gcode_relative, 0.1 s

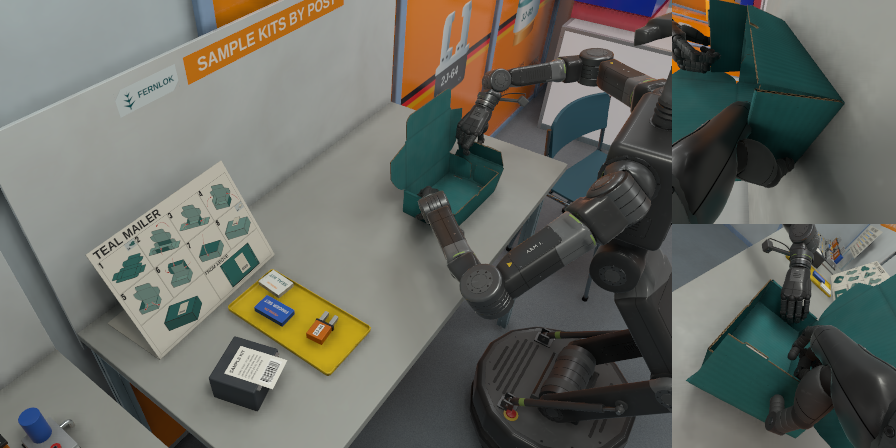R 469 -110 113, 1 10 -99, 5 99 10, 33, tips 16 13 108, 16 78 108, 6 44 74, -10 41 67, -21 39 60. L 496 133 21, 57 -11 -82, 6 99 -9, 3, tips 12 -35 124, 22 -53 123, 5 -54 124, -13 -56 122, -28 -57 109. Base. Camera -64 1311 1125, 45 -60 -66, -81 -58 -2

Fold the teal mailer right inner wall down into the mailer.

T1 G91 G1 X-0.4 Y-17.3 Z0.2 A0.0 B0.0 C0.0 S30.2
T2 G91 G1 X0.3 Y1.0 Z-0.3 A0.0 B0.0 C0.0 S0.0
